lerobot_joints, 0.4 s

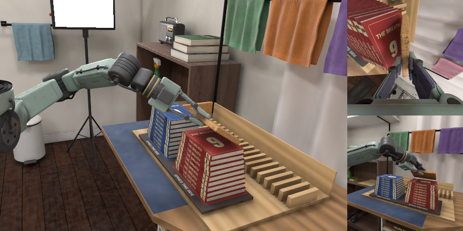R joints -62 90 67 132 -65 -62 28, 745 -117 231, 75 -44 -49, 54 -1 84, 14. Torso joints 603. Base. Camera 339 -748 526, 42 83 -36, 90 -43 5
{"j1.pos": -62.4, "j2.pos": 90.1, "j3.pos": 66.6, "j4.pos": 131.8, "j5.pos": -64.9, "j6.pos": -61.6, "j7.pos": 28.2, "grip.pos": 12, "t1.pos": 603.4, "forward.pos": 0.0, "left.pos": 0.0, "turn_left.pos": 0.0}

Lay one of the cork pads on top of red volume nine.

{"j1.pos": -62.6, "j2.pos": 89.1, "j3.pos": 67.7, "j4.pos": 132.4, "j5.pos": -63.4, "j6.pos": -61.3, "j7.pos": 27.9, "grip.pos": 6, "t1.pos": 603.4, "forward.pos": 0.0, "left.pos": 0.1, "turn_left.pos": 0.0}
